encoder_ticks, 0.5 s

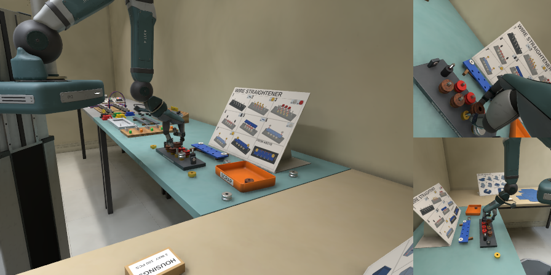R joints -37 44 140 -44 -10, 374 251 72, 12 -5 -99, 70 71 5, 10, tips 16 30 124, 15 66 125, 7 43 65. Torso joints 730. Base. Camera 631 -688 331, -14 96 -24, 99 15 0
1623,2552,3635,1546,1930,10,16,30,124,15,66,125,7,43,65,730,0,0,2048

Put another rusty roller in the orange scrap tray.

1625,2533,3642,1558,1931,0,17,45,119,18,51,120,7,44,63,730,0,0,2048
